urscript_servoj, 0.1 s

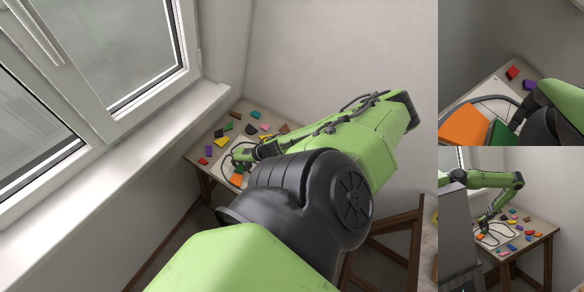R joints -57 74 110 -11 62, 265 -390 42, -2 0 -100, 97 25 -2, 17, tips 15 24 124, 15 69 125, 6 44 70, -10 40 63. Torso joints 795. Base. Head -49 56. Camera 97 -54 738, 37 -43 -82, -75 -66 0
servoj([-1.0006, 1.2867, 1.9176, -0.1926, 1.0753])
rq_move(210)
set_thumb([0.015, 0.024, 0.124])
set_index([0.015, 0.069, 0.125])
set_middle([0.006, 0.044, 0.070])
set_ring([-0.010, 0.040, 0.063])
set_torso([0.795])
set_base([0.000, 0.000, 0.0000])
set_head([-0.8506, 0.9687])

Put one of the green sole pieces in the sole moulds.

servoj([-1.0086, 1.2789, 1.9264, -0.2004, 1.0682])
rq_move(219)
set_thumb([0.015, 0.026, 0.123])
set_index([0.016, 0.067, 0.125])
set_base([0.000, 0.000, -0.0001])
